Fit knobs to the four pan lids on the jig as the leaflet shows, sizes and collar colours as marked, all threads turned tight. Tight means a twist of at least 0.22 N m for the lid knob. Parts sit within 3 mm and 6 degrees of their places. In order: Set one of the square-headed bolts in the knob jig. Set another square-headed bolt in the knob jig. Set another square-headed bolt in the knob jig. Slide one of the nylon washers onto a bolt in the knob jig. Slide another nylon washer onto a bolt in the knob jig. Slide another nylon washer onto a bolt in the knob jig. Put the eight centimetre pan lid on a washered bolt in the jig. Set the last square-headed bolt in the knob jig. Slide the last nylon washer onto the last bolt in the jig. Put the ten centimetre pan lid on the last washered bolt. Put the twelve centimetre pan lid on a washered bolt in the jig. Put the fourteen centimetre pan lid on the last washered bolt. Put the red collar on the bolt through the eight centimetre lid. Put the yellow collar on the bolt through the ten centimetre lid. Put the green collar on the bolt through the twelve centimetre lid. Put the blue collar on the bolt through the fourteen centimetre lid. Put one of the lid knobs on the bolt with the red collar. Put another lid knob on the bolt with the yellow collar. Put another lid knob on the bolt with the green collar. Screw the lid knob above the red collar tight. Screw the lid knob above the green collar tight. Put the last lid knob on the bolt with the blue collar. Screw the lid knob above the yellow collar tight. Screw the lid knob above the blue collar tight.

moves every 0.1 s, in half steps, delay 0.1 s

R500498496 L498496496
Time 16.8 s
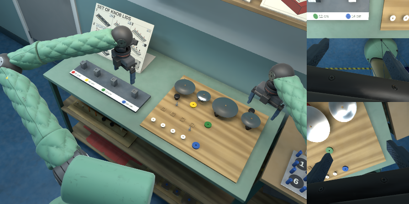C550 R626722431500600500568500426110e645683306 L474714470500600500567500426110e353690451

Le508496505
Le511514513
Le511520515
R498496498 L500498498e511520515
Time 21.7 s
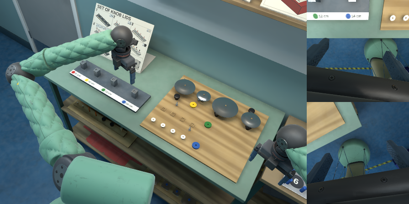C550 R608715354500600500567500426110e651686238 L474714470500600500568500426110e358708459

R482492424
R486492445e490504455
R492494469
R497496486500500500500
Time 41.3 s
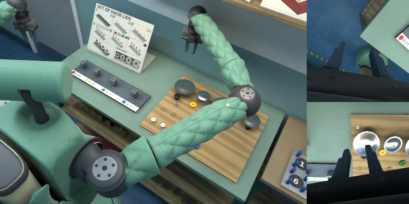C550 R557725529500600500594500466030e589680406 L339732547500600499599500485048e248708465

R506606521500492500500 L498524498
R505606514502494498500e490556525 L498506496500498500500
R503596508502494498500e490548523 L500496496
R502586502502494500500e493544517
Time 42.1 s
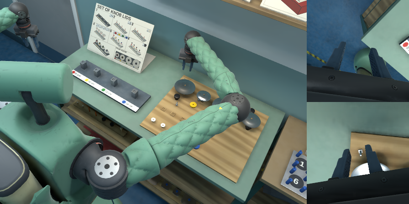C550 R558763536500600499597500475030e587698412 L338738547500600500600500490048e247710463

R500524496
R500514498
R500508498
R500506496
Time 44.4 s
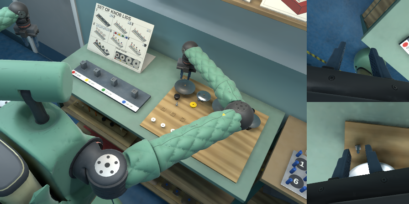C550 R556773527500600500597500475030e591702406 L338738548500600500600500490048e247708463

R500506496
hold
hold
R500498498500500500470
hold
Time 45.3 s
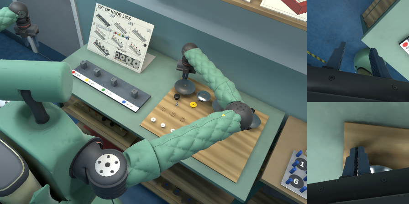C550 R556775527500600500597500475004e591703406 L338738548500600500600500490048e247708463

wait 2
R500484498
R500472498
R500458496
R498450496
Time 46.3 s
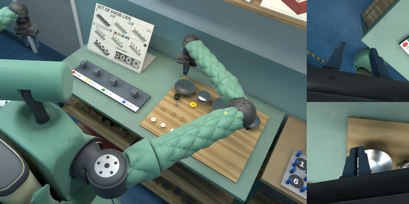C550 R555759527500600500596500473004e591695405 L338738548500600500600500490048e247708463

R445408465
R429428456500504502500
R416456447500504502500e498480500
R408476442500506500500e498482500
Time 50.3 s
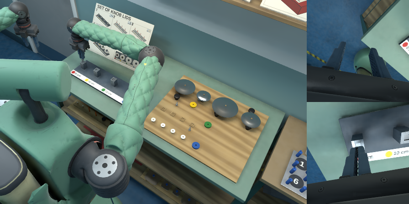C550 R403759549500600500585500448004e505691473 L338738548500600500600500490048e247708463

hold
hold
R502502498
R502508498
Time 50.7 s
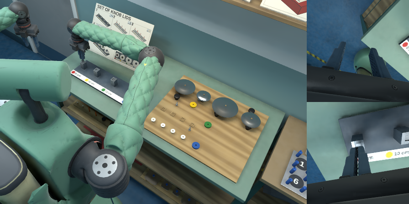C550 R403759549500600500585500448004e505691473 L338738548500600500600500490048e247708464

R500510496
R500510496
R500508496
R500506496
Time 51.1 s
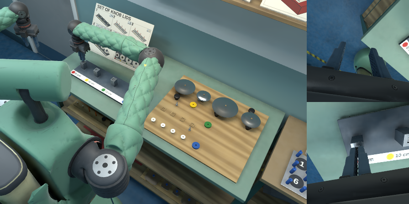C550 R404762549500600500585500448004e505693473 L338738548500600500600500490048e247708464

R500504498
R502504498
R500502498
hold
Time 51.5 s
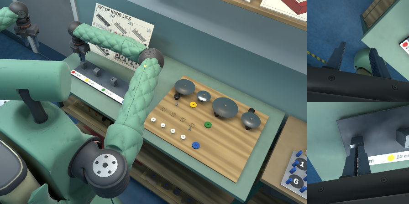C550 R403763549500600500585500448004e505694473 L338738547500600500600500490048e247708464

hold
R500500496500500500516
hold
hold
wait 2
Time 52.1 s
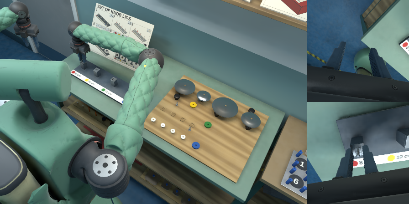C550 R403764549500600500585500448020e505694473 L338738548500600500600500490048e247708464

R502494498
hold
hold
hold
R500478496e486492503
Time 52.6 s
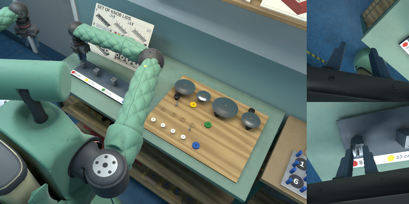C550 R404764549500600500585500448020e505694473 L338738547500600500600500490048e247708464

R502460494e490482501
R521456486502498500500e510484497
R544466475500496500500e535488489
R569476465500494500500
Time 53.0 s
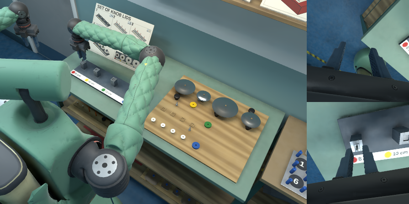C550 R405758548500600500585500448020e507690472 L338738548500600500600500490048e247708464

R582484456500492500500
R592490451500490500500
R594492449498490500500e581500464
R594494449498492500500e579496460
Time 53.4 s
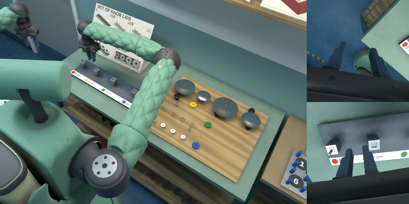C550 R422755540500600501588501453020e525688466 L338738548500600500600500490048e247708464

R598496450500492500510e584498455
R598496450500490500500
R598496450498490500500
R598498450498492500500
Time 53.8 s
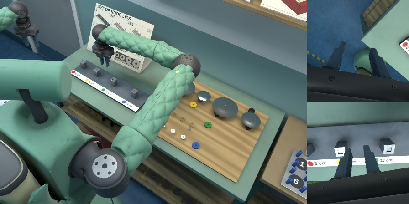C550 R442754530499600501591501459030e545686455 L338738548500600500600500490048e247708463

R596498450500492498500e571498443
R596498450500490498500e569500441
R594496451498490500500e567506439
R598496450498492500500e565504435
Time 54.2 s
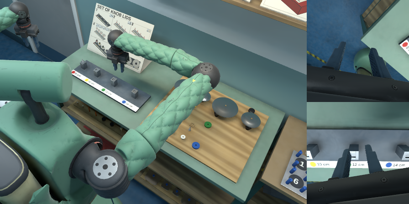C550 R463754520500600501594500465030e562686441 L338738547500600500600500490048e247709463

R596498448500492500500e562504433
R594496449500490500500e560508431
R596498450498490500500e558508426
R596498450498492500500e554506424
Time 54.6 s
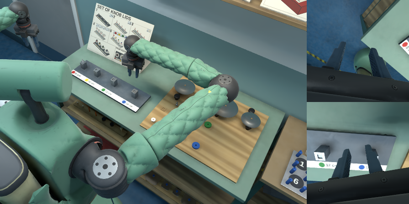C550 R484754509500600501596501472030e578686425 L338738548500600500600500490048e247708463

R598496450500492500500e550504422
R598496450500490498500
R596500450500490498500
R596500452500492500500
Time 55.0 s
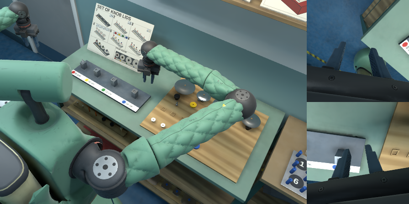C550 R505754499500600501598500479030e590687406 L338738547500600500600500490048e247708463

R598502450498492500500e537508419
R596506450498490500500e533504418
R594510449500490500500
R586520455500492500500
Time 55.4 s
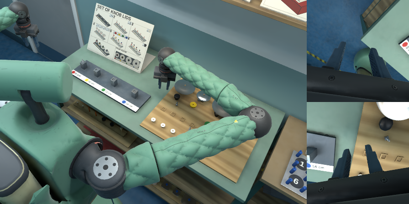C550 R525755489500600500599500485030e599688387 L338738547500600500600500490048e247708463

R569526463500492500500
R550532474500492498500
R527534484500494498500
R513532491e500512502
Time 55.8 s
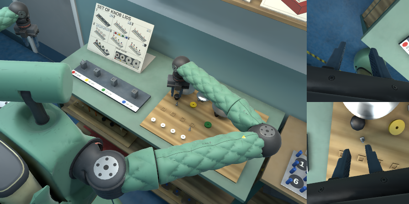C550 R540761482500600500600500491030e603693373 L338738547500600500600500490048e247709463

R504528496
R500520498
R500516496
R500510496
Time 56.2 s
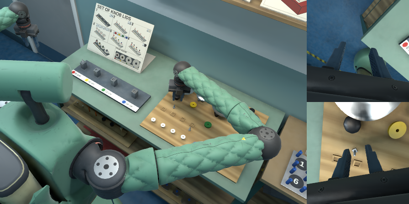C550 R542767481500600500600500493030e604695372 L338738548500600500600500490048e247708463

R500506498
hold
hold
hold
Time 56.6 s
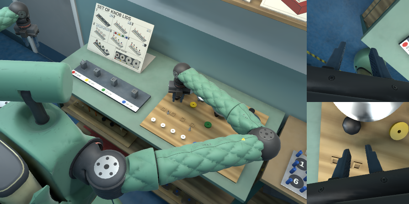C550 R542769481500600500600500492030e604696372 L338738548500600500600500490048e247708463

R500486496
R500474496
R495464490500502500500
R486464479500506500500
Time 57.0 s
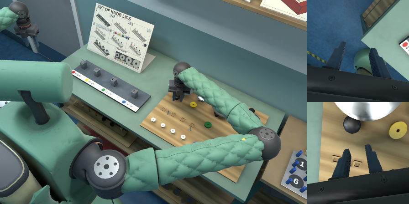C550 R542767481500600500600500492030e604695372 L338738548500600500600500490048e247708463

R471474462500508500500e503488488
R458486446500510500500e503494486
R462502449500510500500e503504488
R473516464500506502500e500510498
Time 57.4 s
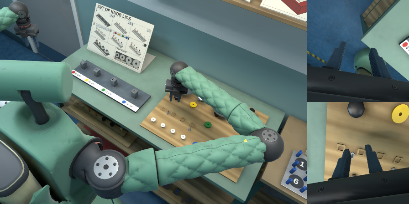C550 R536762474500600500599500487030e604693368 L338738548500600500600500490048e247708463

R485524481
R497524492500502500500
R500520496
R500514498
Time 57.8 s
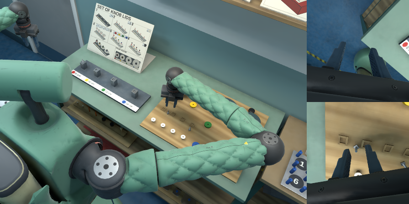C550 R532766469500600500599500484030e605695367 L338738548500600500600500490048e247708463

R500510498
R500506498
R500502498
hold
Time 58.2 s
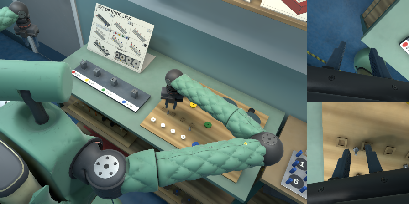C550 R532769469500600500599500484030e605696367 L338738548500600500600500490048e247708463

hold
hold
R500494496500494500500
R500492496500488500500
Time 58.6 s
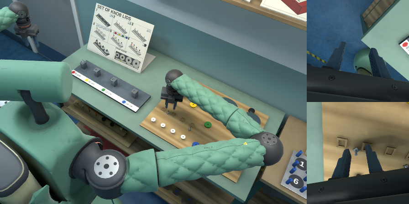C550 R532769469500600500599500484030e605696367 L338738548500600500600500490048e247708463

R498492496500484500500
R496492494500480500500
R495492492500476500500
R493494489500476500500
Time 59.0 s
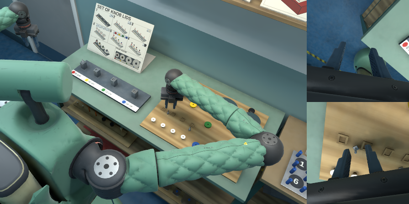C550 R532768468500600500600500497030e605696367 L338738548500600500600500490048e247708463

R491496489500476500500e500494506
R493500489500478500500 Le505506510
R495500492500482500500
R496504494500486502500
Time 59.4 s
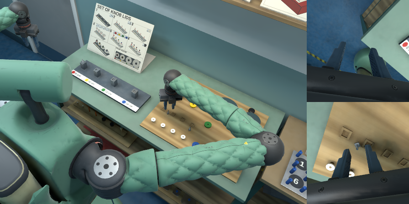C550 R530768467500600500599500514030e605695367 L338738547500600500600500490048e247708463

R498512496
R500524496
R500526498
R500522498
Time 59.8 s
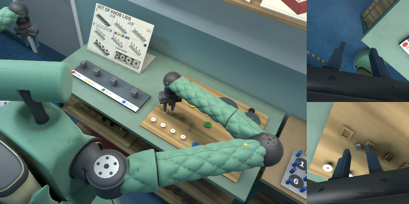C550 R530772466500600500598501518030e605697367 L338738547500600500600500490048e247709463

R500514498
R500508498
R500502498
hold
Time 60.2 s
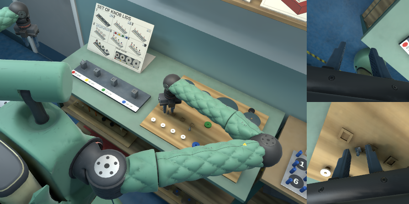C550 R530775467499600500598501518030e605699367 L338738548500600500600500490048e247709463

R500498496500500500470
hold
R500498498
hold
hold
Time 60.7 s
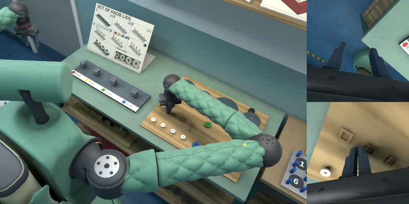C550 R530775467499600500598501518004e605699367 L338738547500600500600500490048e247709463

hold
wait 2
R500486498
R500474498
R500462498502506500500
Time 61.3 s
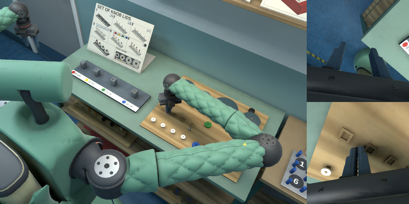C550 R530774467500600500598501518004e605699367 L338738548500600500600500490048e247709463

R498452498500514500500e498476506
R492438501500522500500e497468514 Le503494510
R483426509500528500500e494464522
R468418518500532500500
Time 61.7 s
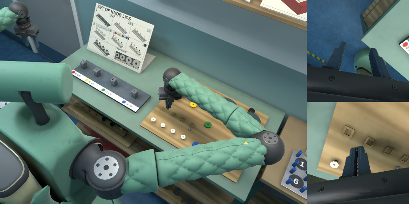C550 R528763467500600500600500507004e605694367 L338738548500600500600500490048e247710463

R454424526500532500500
R435434537500532500500
R422454544500532500500e470468594
R416474549500532500500e464474603
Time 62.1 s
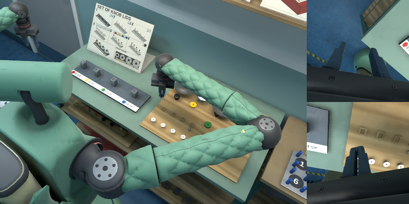C550 R517748474500600500599500483004e602686377 L338738548500600500600500490048e247709463

R414486549500532500500
R414496549500532500500
R416500547502532500500
R422504544502532500500e453494591
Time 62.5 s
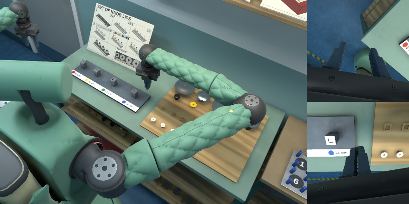C550 R499746485500600499591499460004e593681398 L338738548500600500600500490048e247709463

R433508537502530502500
R450514528502524502500
R464522519502518500500
R485526509
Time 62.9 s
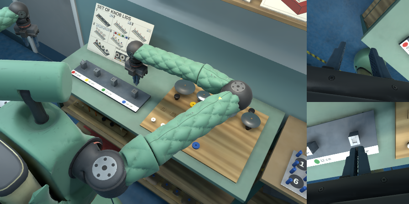C550 R485749493500600500581500442004e585681414 L338738548500600500600500490048e247709463

R496528500
R500526496500500502500
R500520496
R500516498
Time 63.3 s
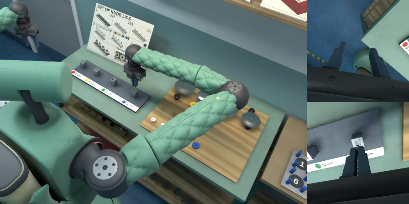C550 R484755494500600500580500440004e583684417 L338738547500600500600500490048e247709463

R500512498
R500510498
R500506496
R500504496
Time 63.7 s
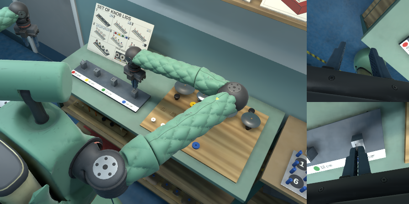C550 R484759494500600500580500440004e583687417 L338738548500600500600500490048e247709463

R500502498
hold
hold
hold
R500504496e495500508
